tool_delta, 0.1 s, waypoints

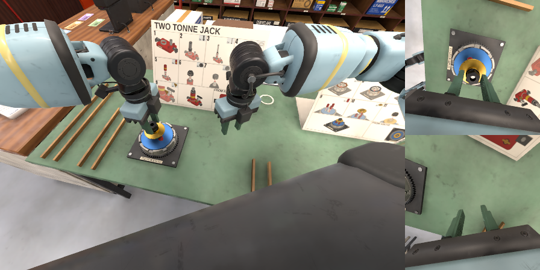R 91 381 280, 0 100 -1, 92 1 39, 38. L -158 373 286, 0 100 0, 23 0 97, 38. Base. Camera 481, 0 83 55, 100 0 0

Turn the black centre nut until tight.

L500500499500500501478 B500500500
